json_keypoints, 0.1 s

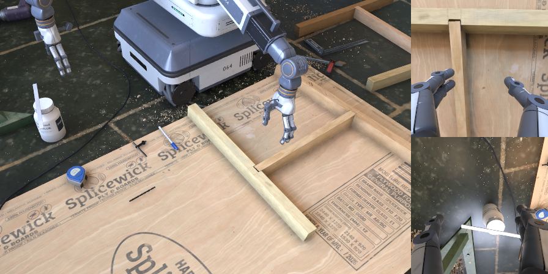R 608 23 265, 0 0 -100, 0 100 0, 126, tips 0 -75 146, 12 74 147, -12 74 147. L 110 649 128, 20 2 -98, -7 -100 -4, 89, tips 0 54 146, 12 -53 147, -12 -53 147. Camera 920 1358 1139, -42 -57 -70, -81 59 0
{"right": {"points": [608.0, 23.5, 384.9, 607.9, -49.8, 265.1, 607.9, 96.3, 264.8], "thumb": [0.0, -74.9, 145.6], "index": [11.5, 73.6, 146.7], "middle": [-11.5, 73.6, 146.7]}, "left": {"points": [86.5, 646.4, 245.4, 106.1, 594.9, 125.6, 114.0, 704.0, 129.9], "thumb": [0.0, 54.0, 145.7], "index": [11.5, -52.6, 146.9], "middle": [-11.5, -52.5, 146.8]}}

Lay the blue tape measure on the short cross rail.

{"right": {"points": [608.0, 23.4, 385.0, 607.9, -49.8, 265.1, 607.9, 96.3, 265.0]}, "left": {"points": [135.6, 621.4, 244.7, 155.6, 568.8, 125.3, 168.4, 678.1, 130.0], "thumb": [0.0, 54.3, 145.7], "index": [11.5, -52.8, 146.7], "middle": [-11.5, -52.8, 146.7]}}
